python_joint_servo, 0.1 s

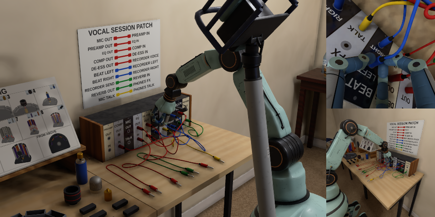R joints 3 17 94 3 30 -109, 604 -29 107, 46 -1 -89, -21 97 -12, 11, tips 0 -18 145, 11 9 145, -4 8 143. Torso joints 131. Base. Camera -597 1187 782, 65 -68 -33, -72 -69 0
arm.servo_j([0.056, 0.299, 1.641, 0.058, 0.516, -1.905])
arm.gripper.move(0.011)
arm.move_thumb(0.000, -0.018, 0.145)
arm.move_index(0.011, 0.009, 0.145)
arm.move_middle(-0.004, 0.008, 0.143)
torso.move(0.131)
base.move(0.000, 0.000, 0.000)

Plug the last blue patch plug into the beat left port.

arm.servo_j([0.054, 0.304, 1.601, 0.036, 0.595, -1.886])
arm.gripper.move(0.008)
arm.move_thumb(0.000, -0.017, 0.144)
arm.move_index(0.010, 0.007, 0.144)
arm.move_middle(-0.003, 0.007, 0.143)
